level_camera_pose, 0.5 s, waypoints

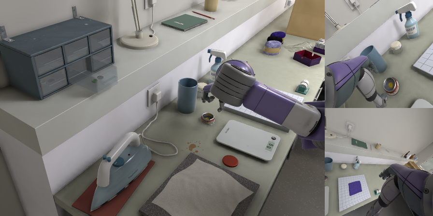R 600 230 999, 0 100 0, -18 0 98, 96, tips 15 -12 123, 21 106 124, 4 106 125, -13 107 122. L 228 679 1022, -4 100 4, 67 6 -74, 45, tips 15 -7 119, 15 -89 123, 6 -44 74, -10 -40 66. Camera 773, 2 57 82, 100 -3 0
R650557500500600500482500598096t500500500i500500500m500500500r500500500 L557670505496600504567506426045t500500500i500500500m500500500r500500500

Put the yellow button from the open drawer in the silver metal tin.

L566655496496600504567505426071t501519504i500484502
